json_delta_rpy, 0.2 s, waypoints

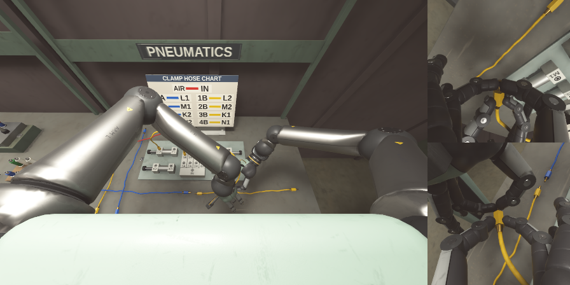R 309 -84 152, -56 60 -57, 81 52 -25, 8, tips 0 -13 143, 23 82 143, 0 12 145, -23 83 143. L 287 -59 136, 13 -12 -99, 78 63 2, 0, tips 0 10 128, 23 -78 145, 0 -7 131, -23 -78 145. Base. Head 0 57. Camera 125 -2 818, 54 0 -84, 0 -100 0

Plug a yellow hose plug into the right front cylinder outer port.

{"right": {"position": {"x": 0.2, "y": -0.7, "z": 0.6}, "rotation": {"roll": 0.0, "pitch": 0.0, "yaw": 0.1}, "grip": 0.00, "thumb": {"thumb_x": 0.0, "thumb_y": 27.7, "thumb_z": -16.6}, "index": {"index_x": 0.0, "index_y": -4.0, "index_z": 1.5}, "middle": {"middle_x": 0.0, "middle_y": -41.4, "middle_z": -29.6}, "ring": {"ring_x": 0.0, "ring_y": -3.4, "ring_z": 1.1}}, "left": {"position": {"x": 0.0, "y": 0.2, "z": -0.7}, "grip": 0.02, "thumb": {"thumb_x": 0.0, "thumb_y": 2.1, "thumb_z": -0.1}, "index": {"index_x": 0.0, "index_y": -0.5, "index_z": -0.2}, "middle": {"middle_x": 0.0, "middle_y": -1.2, "middle_z": 0.0}, "ring": {"ring_x": 0.0, "ring_y": 0.4, "ring_z": 0.2}}, "base": {"forward": 0.0, "left": 0.1, "turn_left": 0.0}}
